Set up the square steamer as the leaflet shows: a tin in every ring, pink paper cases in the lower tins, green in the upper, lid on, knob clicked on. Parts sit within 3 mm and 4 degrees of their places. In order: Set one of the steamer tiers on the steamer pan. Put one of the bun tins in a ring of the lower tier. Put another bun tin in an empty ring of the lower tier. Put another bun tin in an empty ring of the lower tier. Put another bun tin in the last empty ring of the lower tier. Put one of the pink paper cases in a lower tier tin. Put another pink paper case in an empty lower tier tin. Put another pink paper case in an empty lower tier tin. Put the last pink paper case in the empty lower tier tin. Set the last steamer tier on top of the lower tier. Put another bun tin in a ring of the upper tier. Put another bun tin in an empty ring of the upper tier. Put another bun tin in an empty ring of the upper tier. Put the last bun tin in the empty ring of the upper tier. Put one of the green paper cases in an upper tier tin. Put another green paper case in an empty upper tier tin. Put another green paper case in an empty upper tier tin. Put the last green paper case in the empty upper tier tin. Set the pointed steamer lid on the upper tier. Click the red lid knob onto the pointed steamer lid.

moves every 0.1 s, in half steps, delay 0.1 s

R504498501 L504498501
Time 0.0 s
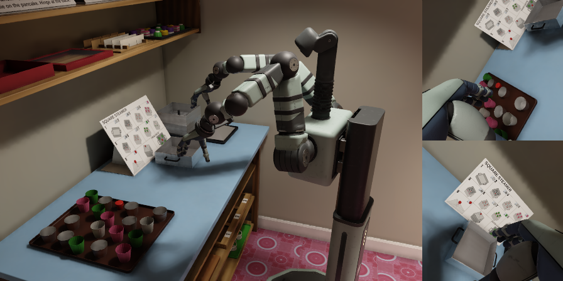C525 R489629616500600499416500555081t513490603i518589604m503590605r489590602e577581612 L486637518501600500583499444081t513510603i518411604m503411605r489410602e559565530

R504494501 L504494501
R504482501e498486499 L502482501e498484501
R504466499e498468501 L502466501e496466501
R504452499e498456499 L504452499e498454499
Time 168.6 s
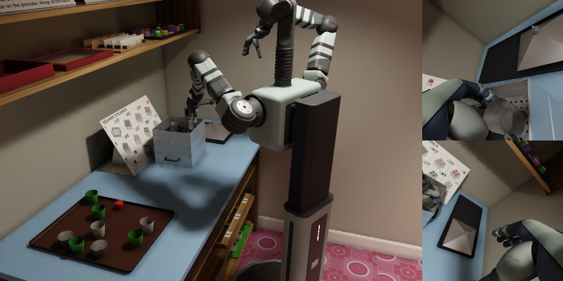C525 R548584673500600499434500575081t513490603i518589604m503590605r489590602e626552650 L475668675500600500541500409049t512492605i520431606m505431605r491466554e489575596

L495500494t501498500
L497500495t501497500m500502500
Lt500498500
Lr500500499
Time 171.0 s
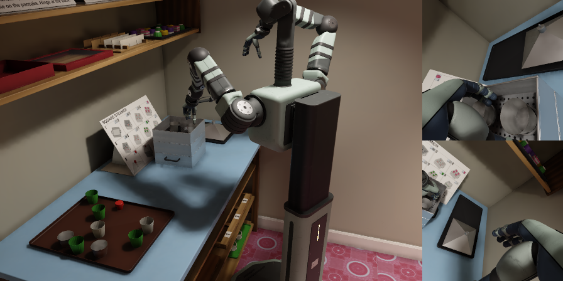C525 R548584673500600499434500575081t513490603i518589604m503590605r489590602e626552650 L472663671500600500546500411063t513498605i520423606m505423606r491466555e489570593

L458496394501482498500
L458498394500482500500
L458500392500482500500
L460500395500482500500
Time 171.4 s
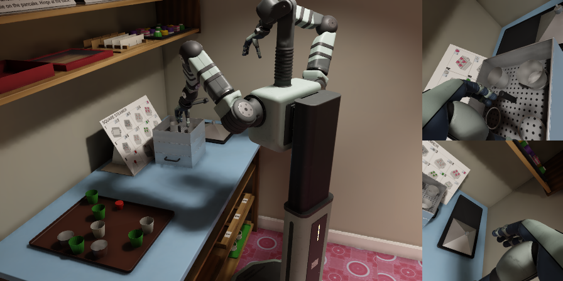C525 R547584672500600499434500575081t513490603i518589604m503590605r489590602e626552650 L463660647500600500558500419063t513498605i520423606m505423606r491466555e481561575

L460502393498482499500
L460504395498482499500
L461510397500482500500
L460514395499482502500
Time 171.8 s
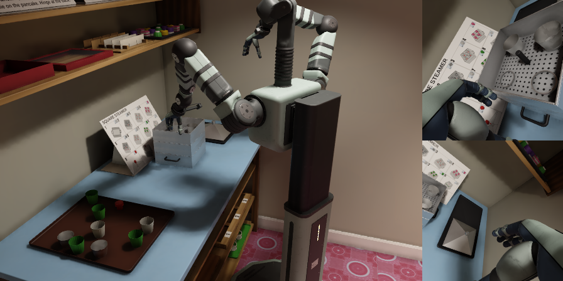C525 R548584672500600499434500575081t513490603i518589604m503590605r489590602e626552650 L455661625500600500569500427063t513498605i520423606m505423606r491466555e476558561

L461518397500482500500
L461520397498482499500
L461522397498482499500
L459522397499482502500e476522416
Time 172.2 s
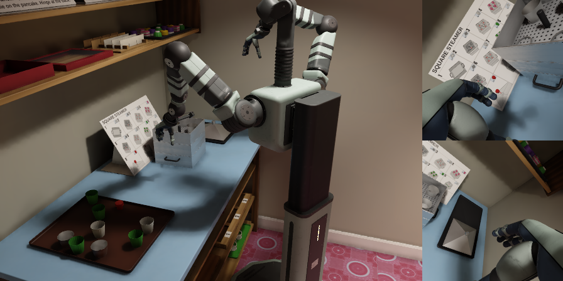C525 R547584672500600499434500575081t513490603i518589604m503590605r489590602e626552650 L448665607500600500576500435063t513498605i520423606m505423606r491466555e472559549

L462522395500482500500e480526411
L463522398500482500500e488524413
L461522397500480500500e497520422
L464524396498482499500e506506450
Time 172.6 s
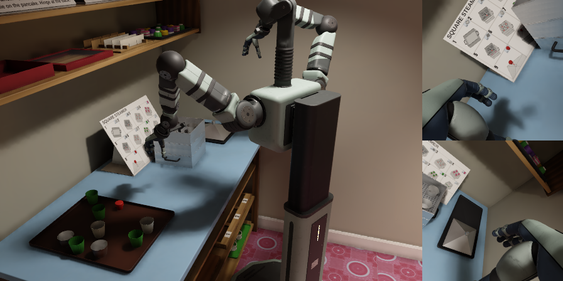C525 R547584672500600499434500575081t513490603i518589604m503590605r489590602e626552650 L439669585500600501584500446063t513498605i520423606m505423606r491466555e469564531

L463522398498482501500e511492482
L460520399499482502500e509486505
L462520400500482500500e504492516
L463520398500482500500e494500521
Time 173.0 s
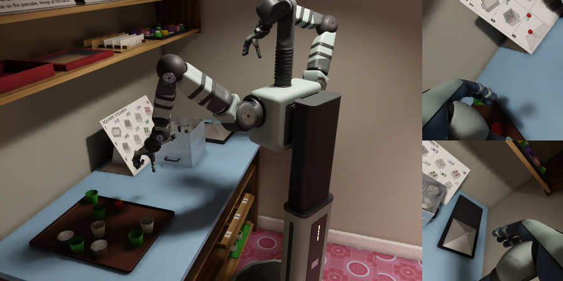C525 R547584672500600500434500575081t513490603i518589604m503590605r489590602e625552650 L430675561500600500591500459063t513498605i520423606m505423606r491466555e471563525

L464520396500482500500e484510527
L462522395499480502500e477518529
L461522397499482502500e473528521
L462520400500482500500e474534495
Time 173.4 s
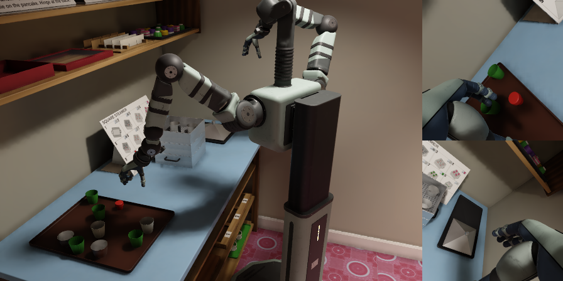C525 R547584672500600500434500575081t513490603i518589604m503590605r489590602e625552650 L422680539500600500596500472063t513498605i520423606m505423606r491466555e466567530

L462520400500482500500
L463520398500482500500
L464522396500482500500
L464522400499482502500
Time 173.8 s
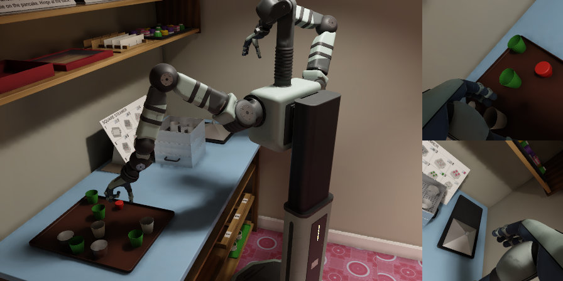C525 R547584672500600500434500575081t513490603i518589604m503590605r489590602e626552650 L415684521501600500598499483063t513498605i520423606m505423606r491466555e463572525

L462522400499480502500
L462520400500482500500
L466518407500482500500
L472520417499484502500
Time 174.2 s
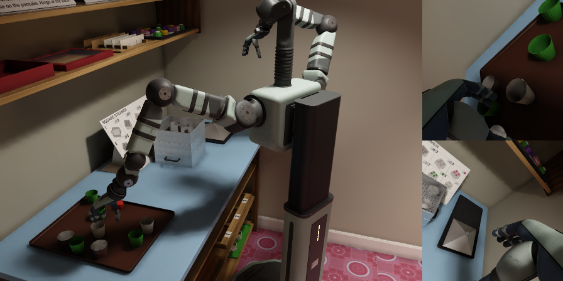C525 R547584672500600500434500575081t513490603i518589604m503590605r489590602e626552650 L407689500501600500600499496063t513498605i520423606m505423606r491466555e461582516

L481520443499488502500
L490522468
L497514489
L501506498
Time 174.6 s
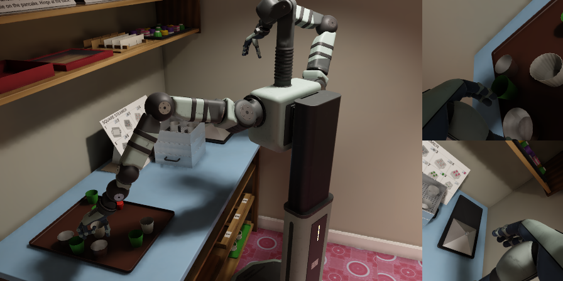C525 R547584672500600500434500575081t513490603i518589604m503590605r489590602e626552650 L402694487501600500600499504063t513498605i520423606m505423606r491466555e461590509

hold
L504498501
hold
L504502501
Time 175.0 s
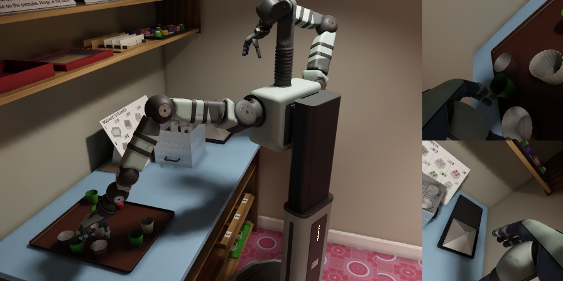C525 R547584672500600499434500575081t513490603i518589604m503590605r489590602e626552650 L402695486500600500600500504063t513498605i520423606m505423606r491466555e461591509

L506510502
L508518500
L510522501
L508524500
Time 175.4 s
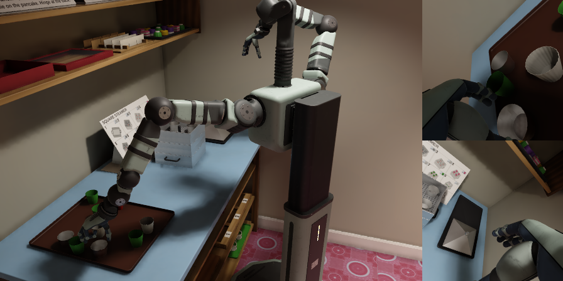C525 R547584672500600500434500575081t513490603i518589604m503590605r489590602e626552650 L403698487500600500600500504063t513498605i520423606m505423606r491466555e461594508

L504530499i500498500
L502526501t500497500i500502500m500504500
L502518501t500496500m500505500
L502508501t500496500
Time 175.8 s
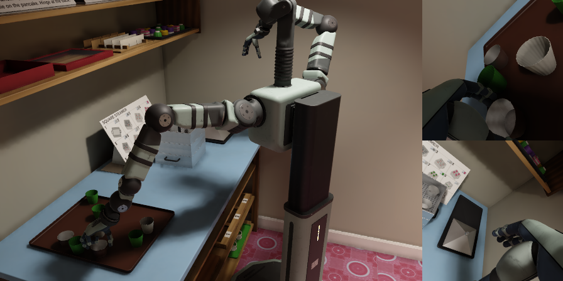C525 R547584672500600500434500575081t513490603i518589604m503590605r489590602e626552650 L403703487500600500600500504060t513497605i520423606m505425606r491466555e461597506

Lt500496500i500503500m500504500
Lt500496500i500503500
Li500503500
Li500503500
Li500499500m500502500
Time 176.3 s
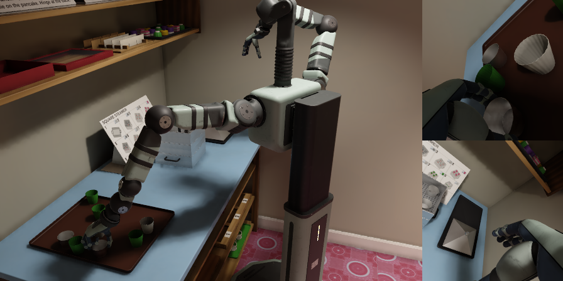C525 R547584672500600500434500575081t513490603i518589604m503590605r489590602e626552650 L403704487500600500600500504051t513492605i520427606m505430606r491466555e461598505

L502484499500502500500t500493500i500501500m500504499r500500499
L504462499500504500500t500488499i500503500m500507499r500500497
L506436508500506500500t500488499i500505500e503450520
L511414520500510500500t500488498i500505499m500509498
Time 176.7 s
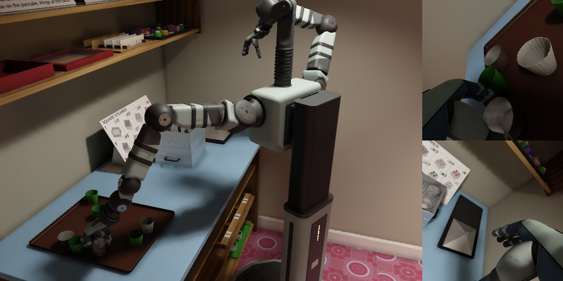C525 R547584672500600500434500575081t513490603i518589604m503590605r489590602e626552650 L403700487500600500600500502047t513489605i520429606m505430605r491466554e461593508

L520418545500514500500t500492499i500503500m500507499r500500498
L533442574500518500500t500495500i500501500m500506499r500500498
L539466595500520500500t500496500m500505500r500500498
L542474600500520500500t500497500i500499500m500504500r500499498
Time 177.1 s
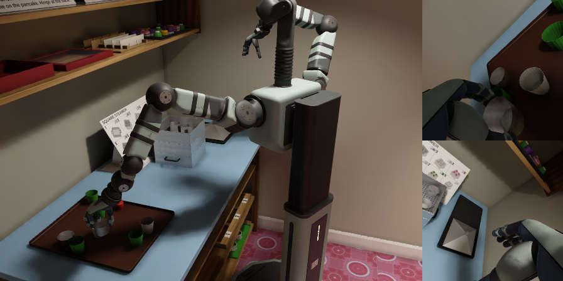C525 R547584672500600500434500575081t513490603i518589604m503590605r489590602e626552650 L408686498500600500600500491047t513490605i520430606m505431605r491466551e462579518

L542476600500520500500t500497500r500499499
L542474600502520501500t500498500r500500501
L542474600502520499500m500503499r500501502
L542474600501520498500t500498500r500501502e519462543
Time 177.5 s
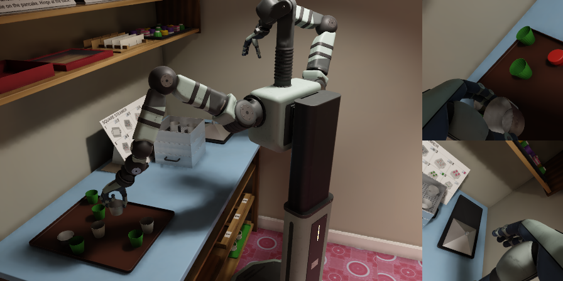C525 R547584672500600500434500575081t513490603i518589604m503590605r489590602e625552650 L416681519500600500597500477048t513491605i520429606m505431606r491465551e464570528

L542476600500520500500i500499500r500500502
L542476600500520500500t499498500r500500502
L542474600500520500500
L542474600500520500500t500495500i500501500m500504500
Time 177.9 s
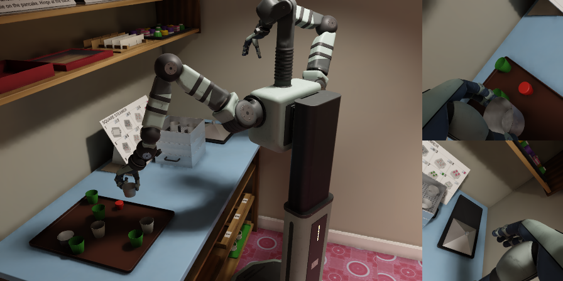C525 R547584672500600500434500575081t513490603i518589604m503590605r489590602e625552650 L424676541500600500593500463049t513491605i520429606m505431605r491466553e469562538

L541476601500520500500t500491499i500503499m500505499r500500498
L543476602500520500500t500490499i500504500m500506499
L542474600502520499500t500492499i500502500r500500498
L542474600502520499500t500495499i500501500m500505499r500500498
